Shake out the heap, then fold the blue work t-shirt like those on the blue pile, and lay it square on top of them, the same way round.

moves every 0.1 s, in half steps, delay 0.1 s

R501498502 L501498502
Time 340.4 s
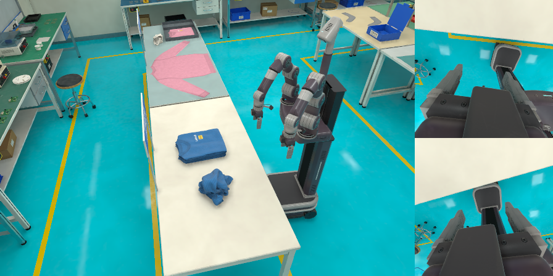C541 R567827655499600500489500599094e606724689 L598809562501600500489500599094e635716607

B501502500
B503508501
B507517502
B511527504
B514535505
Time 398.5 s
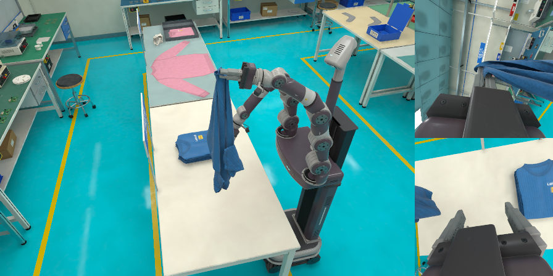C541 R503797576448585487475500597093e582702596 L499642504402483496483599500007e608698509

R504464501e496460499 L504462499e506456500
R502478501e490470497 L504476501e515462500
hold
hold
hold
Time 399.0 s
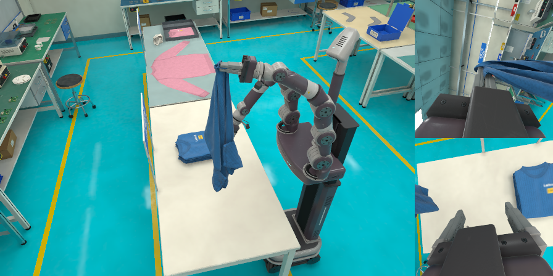C541 R503791576448585487475500597093e581694596 L499636504402483496483599500007e610688509

hold
hold
hold
hold
hold
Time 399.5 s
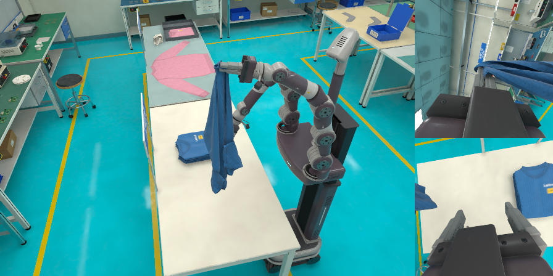C541 R503791576448585487475500597093e581694596 L499636504402483496483599500007e610689509

hold
hold
hold
hold
hold
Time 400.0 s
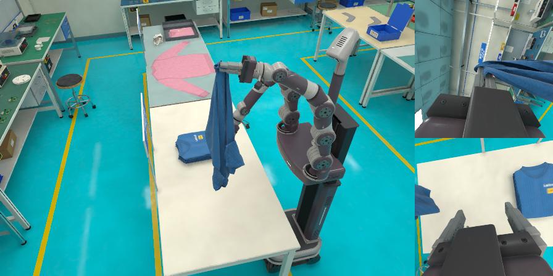C541 R503791576448585487475500597093e581694596 L499636504402483496483599500007e610689509

hold
hold
hold
hold
hold
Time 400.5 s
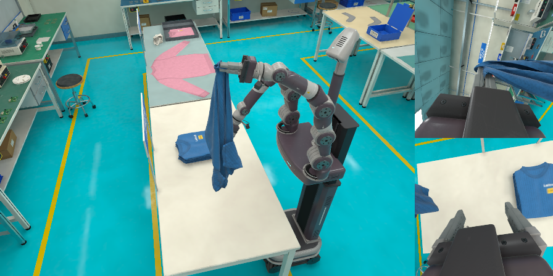C541 R503791576448585487475500597093e581694596 L499636504402483496483599500007e610689509

hold
hold
hold
L502566501
L501636498
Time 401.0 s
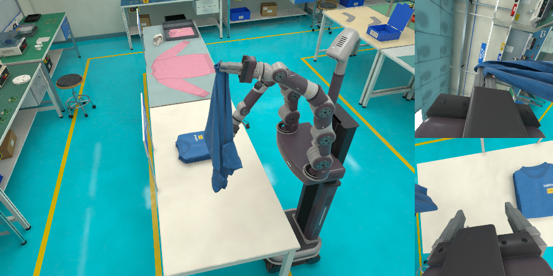C541 R503791576448585487475500597093e581694596 L498637504402482496482598500007e610689509

L504668499
L506634500
L502514501
L499390502
L501332502
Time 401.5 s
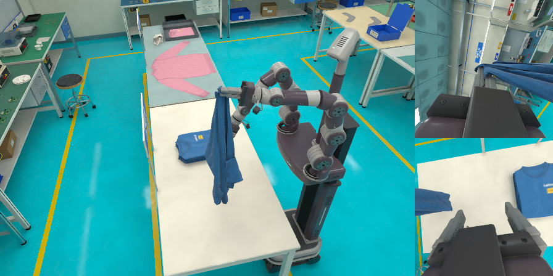C541 R504791576448585487475500597093e581694596 L499660504402482496482598500007e624689509

L504378501
L506506502
L502618499
L506666500e564498501
L506594500
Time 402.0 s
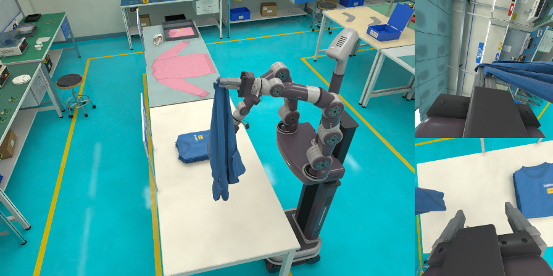C541 R503791576448585487475500597093e581694596 L498657504402483496483598500007e620688509

L502462501500500500500
L499360502
L501330502
L504420501
L504550499
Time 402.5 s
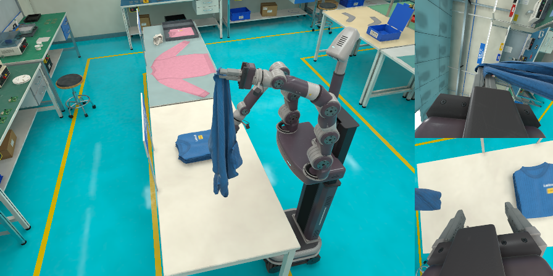C541 R503791576448585487475500597093e580693595 L498640504402483496483598499007e615688509

L504630499
L507650498
L504584499
L499456502
L499356502
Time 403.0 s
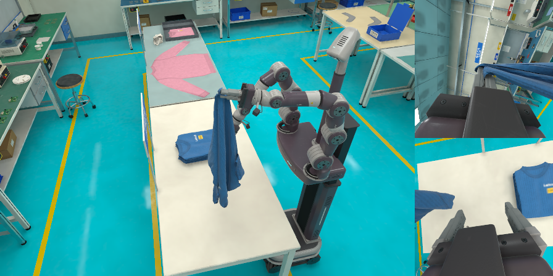C541 R504791576448585487475500597093e580693596 L499664504402482496482598500007e624688509

L501328502
L506376502
L508444500
hold
hold
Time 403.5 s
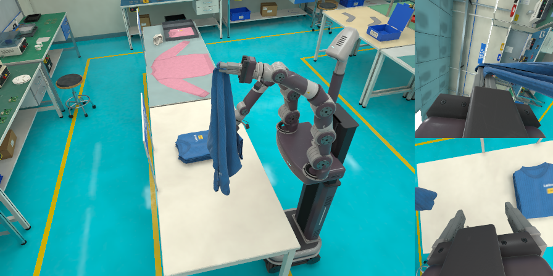C541 R503791576448585487475500597093e580693596 L498636504402483496483599500007e611688509

hold
hold
hold
hold
hold
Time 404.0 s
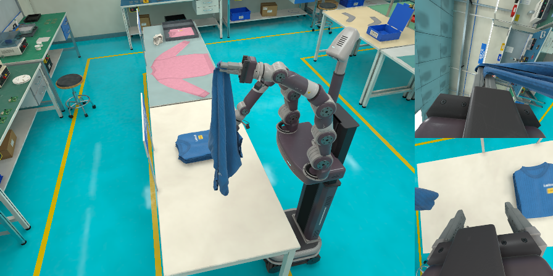C541 R503791576448585487475500597093e580693595 L499636504402483496483598500007e611688509

hold
hold
hold
hold
hold
hold
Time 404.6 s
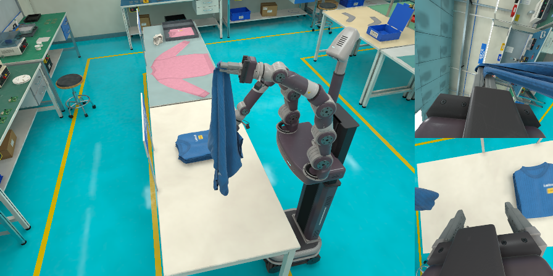C541 R503791576448585487475500597093e580693595 L499636504402483496483598500007e611688509

hold
hold
hold
hold
hold
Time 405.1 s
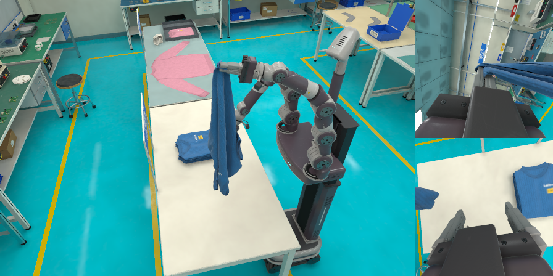C541 R503791576448585487475500597093e580693595 L499636504402483496483598500007e611688509

hold
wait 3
R498504499498502506500 L500512500
R495510495496500514500 L496528501499500498500
R493516488494498521500 L492544500499500496500
R489518487492498529500 L492552500501500496500
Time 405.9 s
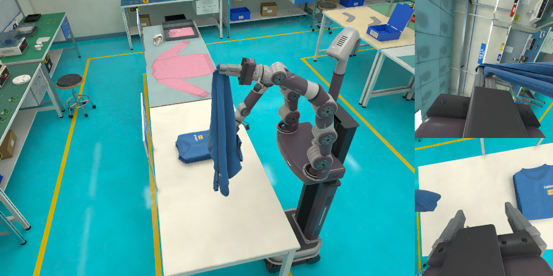C541 R502792576445582486475500597093e579694595 L498639504401483496483599499007e612688509

R487518486492498531500e479524492 L490560499502500494500e512498501
R487518486492498531500 L490558499500500494500
R488516484492496531500 L492558500500500494500
R490516485492494529500 L492556500499500496500
R493514481491490526500 L494556500500500494500
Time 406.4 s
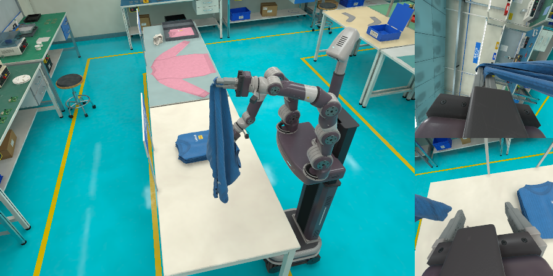C541 R499797572426564479473500596093e573700593 L495655504401488496488599500007e617688509

R494510478490482522500 L496554501500500494500
R495510474490478520500 L496552501500500494500
R495510472488478520500 L496550501500500494500
R497508472488478520500 L496550501500500494500
R497508472490478520500 L498548499500500494500
